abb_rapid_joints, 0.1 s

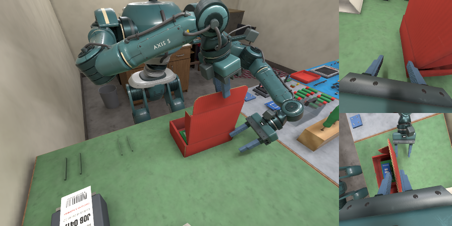R joints 87 14 -65 78 91 -92 -24, 508 28 1086, 2 38 -93, 100 -4 0, 24. L joints 68 25 -80 42 130 -80 -100, 560 117 863, -21 -76 -61, -96 26 0, 65. Torso joints 399. Base. Camera 797 -278 1330, -70 32 -64, 42 91 -1
T_ROB_R: MoveAbsJ [86.9,14.0,-65.3,78.2,91.0,-92.4,-23.9], vmax, fine, tool0;
T_ROB_R: g_MoveTo 24.2;
T_ROB_L: MoveAbsJ [68.2,24.7,-80.2,41.5,129.8,-80.1,-100.4], vmax, fine, tool0;
T_ROB_L: g_MoveTo 64.9;
Set_torso [398.8];
Set_base [0.0,0.0,0.0];

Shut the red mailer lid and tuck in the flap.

T_ROB_R: MoveAbsJ [85.1,15.4,-67.8,79.9,90.5,-89.4,-24.2], vmax, fine, tool0;
T_ROB_R: g_MoveTo 0.0;
T_ROB_L: MoveAbsJ [67.9,26.0,-80.2,43.8,129.7,-79.4,-99.7], vmax, fine, tool0;
Set_base [0.0,0.1,0.0];
